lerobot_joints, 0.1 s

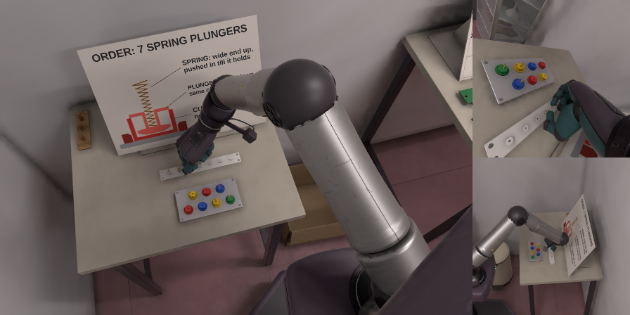R joints -34 55 -8 84 -126 -59 40, 447 347 19, 8 8 -99, -65 76 0, 4, tips 17 33 107, 18 61 108, 6 43 74, -10 40 66, -22 40 59. Torso joints 646. Base. Camera -7 271 898, 47 -3 -88, -10 -100 -2
{"j1.pos": -34.5, "j2.pos": 54.5, "j3.pos": -8.0, "j4.pos": 83.5, "j5.pos": -125.6, "j6.pos": -59.2, "j7.pos": 40.2, "grip.pos": 4, "thumb_x.pos": 17.3, "thumb_y.pos": 33.2, "thumb_z.pos": 106.6, "index_x.pos": 17.9, "index_y.pos": 60.9, "index_z.pos": 108.0, "middle_x.pos": 6.0, "middle_y.pos": 43.0, "middle_z.pos": 74.3, "ring_x.pos": -10.1, "ring_y.pos": 40.2, "ring_z.pos": 65.8, "little_x.pos": -21.7, "little_y.pos": 39.6, "little_z.pos": 59.2, "t1.pos": 646.3, "forward.pos": 0.0, "left.pos": 0.0, "turn_left.pos": 0.0}

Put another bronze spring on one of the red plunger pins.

{"j1.pos": -34.5, "j2.pos": 55.0, "j3.pos": -8.0, "j4.pos": 83.3, "j5.pos": -125.4, "j6.pos": -58.6, "j7.pos": 39.7, "grip.pos": 4, "thumb_x.pos": 17.3, "thumb_y.pos": 32.8, "thumb_z.pos": 106.5, "index_x.pos": 17.7, "index_y.pos": 60.2, "index_z.pos": 108.1, "middle_x.pos": 5.9, "middle_y.pos": 43.2, "middle_z.pos": 74.5, "ring_x.pos": -10.1, "ring_y.pos": 40.2, "ring_z.pos": 65.4, "little_x.pos": -21.3, "little_y.pos": 39.6, "little_z.pos": 58.8, "t1.pos": 646.3, "forward.pos": -0.2, "left.pos": -0.2, "turn_left.pos": 0.0}
